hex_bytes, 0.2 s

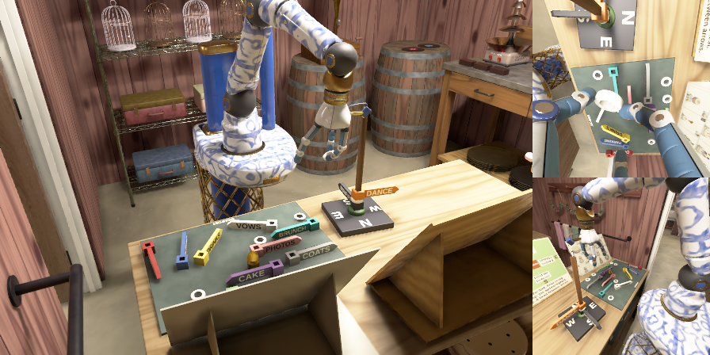R 144 468 962, -8 100 4, -24 2 -97, 72, tips 0 -43 147, 2 4 145, -73 42 146. Base. Camera 731, -2 48 88, 100 4 0

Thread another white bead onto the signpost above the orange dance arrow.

8097356409447D8B5399F800800800800800800800800800800800800
